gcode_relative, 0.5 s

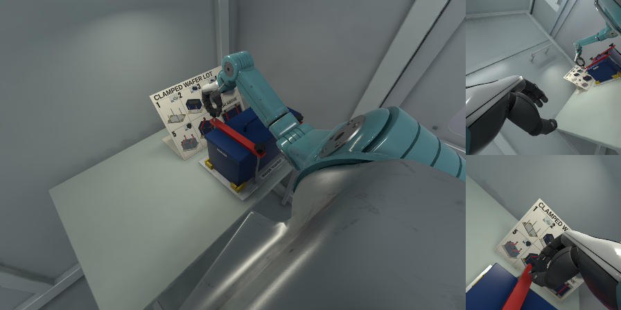R 518 -513 968, 0 2 -100, 99 -16 0, 28, tips 14 24 124, 21 66 126, 4 67 125. L 297 289 1036, 40 -51 -76, -52 56 -64, 40, tips 15 -20 124, 22 -74 125, 4 -74 125. Base. Head -54 49. Camera 97 -63 1415, 39 -53 -75, -81 -59 0

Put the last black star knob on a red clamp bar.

T1 G91 G1 X1.4 Y-2.1 Z-6.4 A0.0 B0.0 C0.0 S13.3
T1 M100 (thumb) 1.2 0.0 0.0
T1 M100 (middle) -0.2 -1.5 -0.2
T2 G91 G1 X0.0 Y0.0 Z0.0 A0.0 B0.0 C0.0 S40.1
